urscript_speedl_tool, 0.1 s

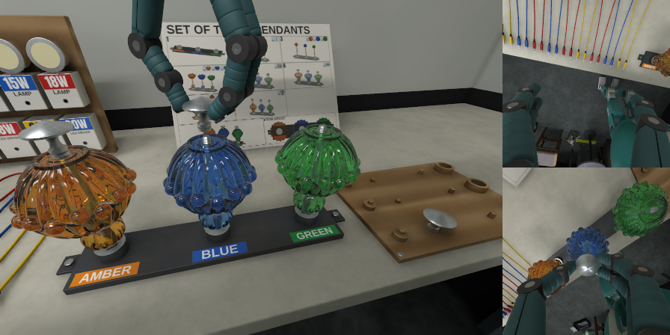R -48 49 199, 0 100 -1, 93 -1 -36, 29, tips 0 -23 145, 12 23 146, -12 23 146. L -424 -50 13, 0 100 0, 93 0 37, 126, tips 0 75 145, 12 -74 147, -12 -74 147. Base. Head -18 32. Camera 242, 0 53 85, 100 0 0

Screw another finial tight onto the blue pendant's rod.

speedl(in_tool([0.000, -0.003, 0.018, 0.00, 0.00, 0.00]), a=5) # right
rq_move(227) # right
set_thumb([0.000, 0.000, 0.000]) # right
set_index([0.000, 0.000, 0.000]) # right
set_middle([0.000, 0.000, 0.000]) # right
speedl(in_tool([0.000, 0.000, 0.000, 0.00, 0.00, 0.00]), a=5) # left
rq_move(0) # left
set_thumb([0.000, 0.000, 0.000]) # left
set_index([0.000, 0.000, 0.000]) # left
set_middle([0.000, 0.000, 0.000]) # left
set_base([0.000, 0.000, 0.00])
set_head([0.00, 0.00])
